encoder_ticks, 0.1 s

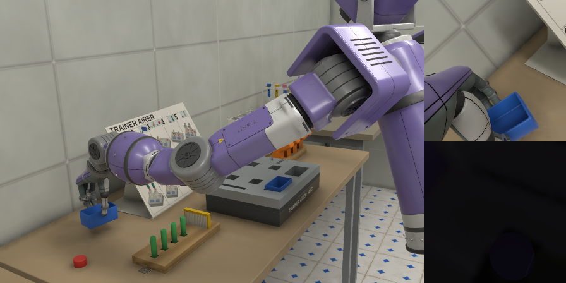R joints 91 43 -32 62 92 -115 -86, 528 -309 242, 0 0 -100, -26 97 0, 62, tips 15 8 125, 24 85 126, 6 85 126, -10 40 66. L joints 71 43 -21 54 47 -56 -4, 638 469 76, 0 0 -100, -99 -13 0, 45, tips 15 -16 125, 23 -76 125, 6 -76 125, -10 -40 61. Torso joints 408. Base. Camera -437 885 563, 77 -58 -27, -62 -79 -4
3086,2532,1687,2759,3099,735,1067,62,15,8,125,24,85,126,6,85,126,-10,40,66,2857,2532,1808,2661,2586,1411,2002,45,15,-16,125,23,-76,125,6,-76,125,-10,-40,61,408,0,0,2048

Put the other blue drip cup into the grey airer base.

3086,2532,1687,2758,3099,736,1066,63,15,8,125,24,85,126,6,85,126,-10,40,65,2835,2571,1809,2826,2565,1310,2117,30,16,-34,122,23,-67,124,6,-67,123,-10,-41,59,409,0,0,2048
